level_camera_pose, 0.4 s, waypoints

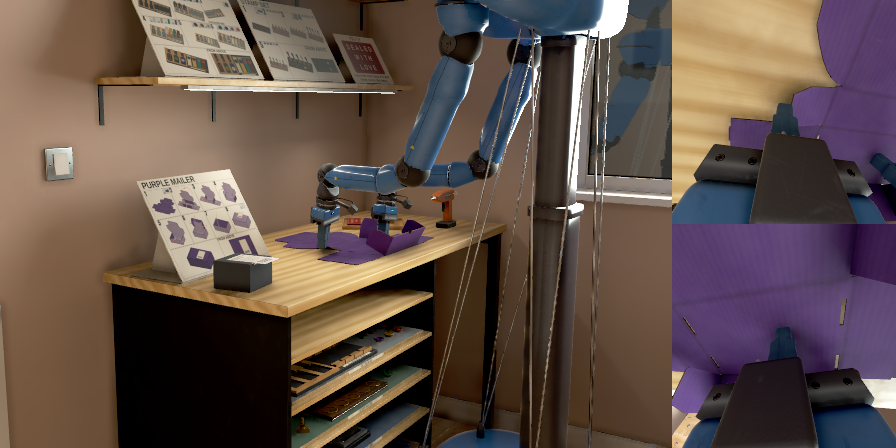R 158 478 2543, -10 99 -14, 51 17 84, 0. L -40 457 2391, -10 98 16, 52 -9 85, 0. Base. Camera 493, 0 16 99, 100 -1 0
R540619886490599486551517584000 L490614848490598516552491585000 B500500500

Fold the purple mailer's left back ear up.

R540622885491599485551517584001 L494609853493595529551479583000
